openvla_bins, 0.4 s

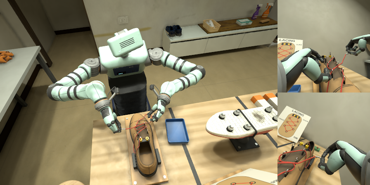R -76 159 609, 51 75 41, 8 44 -90, 0, tips 15 32 90, 16 44 91, 5 37 56. L 47 126 672, -69 72 0, -24 -24 94, 11, tips 14 -23 90, 15 -56 91, 6 -36 62. Base. Camera 705, -6 -67 -74

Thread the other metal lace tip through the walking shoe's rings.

114 131 118 126 126 128 0 128 128 128 128 128 128 128 128 128 127 127 125 130 132 122 34 128 128 128 128 128 128 128 128 128 128 128 128
